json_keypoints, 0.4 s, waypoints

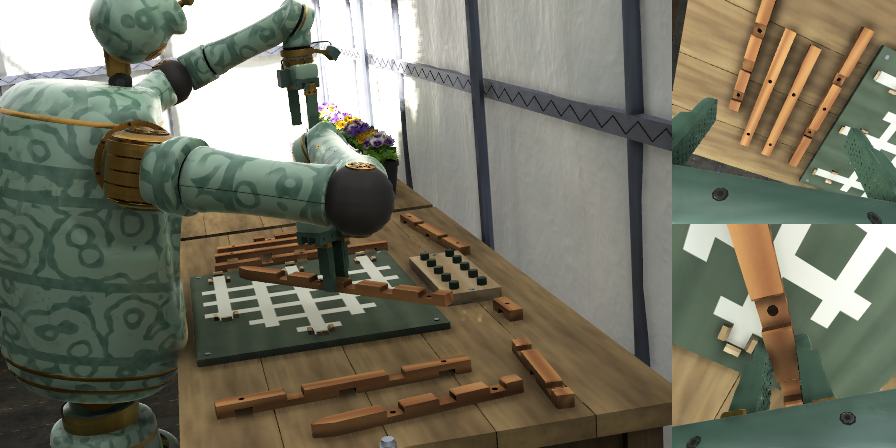R 381 -157 65, 0 0 -100, 84 55 0, 21. L 517 384 251, 0 0 -100, 1 -100 0, 110. Base. Camera -75 -1636 515, 29 93 -23, 94 -32 -10
{"right": {"points": [381.1, -156.5, 185.2, 364.3, -167.9, 65.1, 398.6, -145.5, 65.2]}, "left": {"points": [517.0, 383.9, 371.5, 517.8, 319.5, 251.2, 517.1, 449.5, 251.8]}, "base": [0.0, 0.0, 0.000]}

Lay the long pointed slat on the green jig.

{"right": {"points": [374.2, -62.7, 182.9, 364.5, -63.7, 62.9, 384.5, -62.0, 62.9]}, "left": {"points": [517.0, 384.0, 371.4, 517.8, 319.5, 251.1, 517.0, 449.5, 251.7]}}
